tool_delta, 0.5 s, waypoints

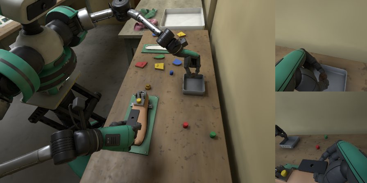R -72 450 306, 18 64 74, 97 0 -24, 14, tips 14 27 124, 15 67 125, 6 45 62, -10 43 56, -22 42 51. L 213 506 602, 16 90 -40, -91 -2 -42, 7, tips 16 -29 124, 16 -59 125, 7 -45 63, -10 -43 56, -22 -42 51. Base. Camera 595, -8 70 71, 99 11 0

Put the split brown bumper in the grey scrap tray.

R501500500500500500486t504533486i506467486m500500501r500499500l500500500 L496492509503499497493t501496499i501505499m500500501r500500501l500501501 B500500500
